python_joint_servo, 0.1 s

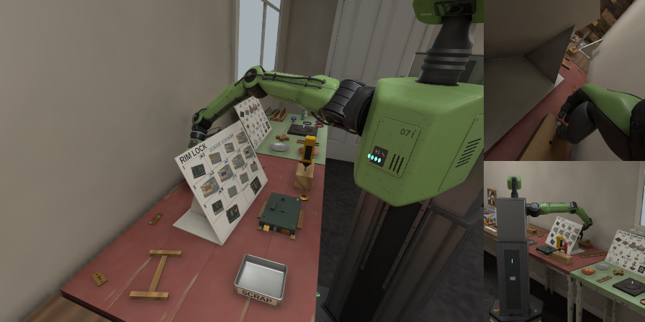R joints -55 101 60 55 62, 370 -584 68, 5 -1 -100, 70 72 3, 16, tips 15 31 124, 24 62 125, 7 63 125, -10 40 66. Torso joints 637. Base. Camera 603 226 550, -44 -78 -45, -88 47 3
arm.servo_j([-0.952, 1.758, 1.053, 0.961, 1.084])
arm.gripper.move(0.016)
arm.move_thumb(0.015, 0.031, 0.124)
arm.move_index(0.024, 0.062, 0.125)
arm.move_middle(0.007, 0.063, 0.125)
arm.move_ring(-0.010, 0.040, 0.066)
torso.move(0.637)
base.move(0.000, 0.000, 0.000)

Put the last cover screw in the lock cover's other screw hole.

arm.servo_j([-0.958, 1.751, 1.082, 0.899, 1.066])
arm.move_index(0.024, 0.063, 0.125)
